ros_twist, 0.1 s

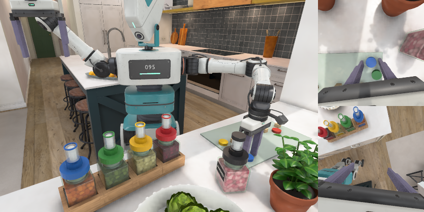R 342 -378 408, 0 0 -100, 0 -100 0, 128. L 495 366 27, 0 0 -100, 47 -88 0, 56. Base. Camera 1075 -49 500, -92 9 -39, 10 99 0

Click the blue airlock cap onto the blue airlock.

right_twist: {linear: {x: 0.000, y: 0.000, z: 0.000}, angular: {x: 0.00, y: 0.00, z: 0.00}}
right_gripper: {position: 0.128}
left_twist: {linear: {x: 0.002, y: 0.000, z: -0.013}, angular: {x: 0.00, y: 0.00, z: 0.00}}
left_gripper: {position: 0.056}
cmd_vel: {linear: {x: 0.000, y: 0.000}, angular: {z: 0.00}}
